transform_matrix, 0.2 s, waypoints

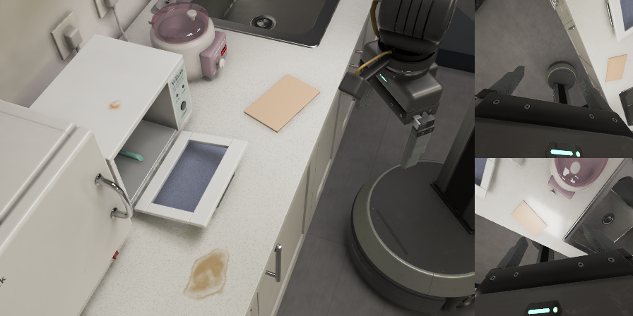R 572 -272 1200, 0 0 -100, 0 -100 0, 110. L 573 270 1249, 0 0 -100, 0 -100 0, 110. Camera 919 646 1800, -19 -59 -79, -93 37 -5
right matrix: 1.000 0.000 -0.001 0.572 0.000 -1.000 0.000 -0.272 -0.001 0.000 -1.000 1.200; gripper: 0.110
left matrix: 1.000 0.001 0.000 0.573 0.001 -1.000 0.000 0.270 0.000 0.000 -1.000 1.249; gripper: 0.110

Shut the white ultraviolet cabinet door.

left gripper: 0.070
